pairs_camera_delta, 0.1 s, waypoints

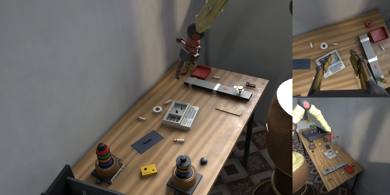R 190 -126 1538, -11 60 79, 76 -46 45, 64. Base. Camera 1082, -11 -78 -61

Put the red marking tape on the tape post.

position x=+10 y=-68 z=+86 rotation rx=+1.2 ry=+2.9 rz=+2.5 | base forward=+0 left=+0 turn_left=+0.0
